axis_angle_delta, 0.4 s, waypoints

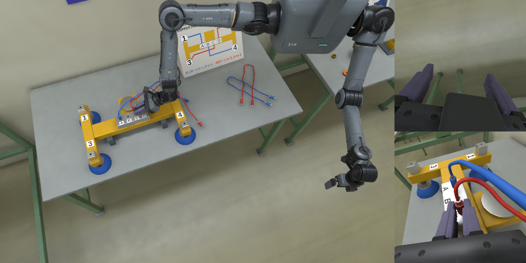R 238 -789 178, 19 -85 -48, -98 -22 0, 15. L 618 176 136, 0 0 -100, 0 -100 0, 94. Base. Camera 911 -497 1335, -43 1 -90, 1 100 1

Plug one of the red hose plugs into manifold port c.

right position: -0.2 0.4 -1.4; rotation: 0.97 0.19 0.13 0.7; gripper: 0.0
left position: 0.0 0.1 0.0
base: 0.0 0.0 0.0
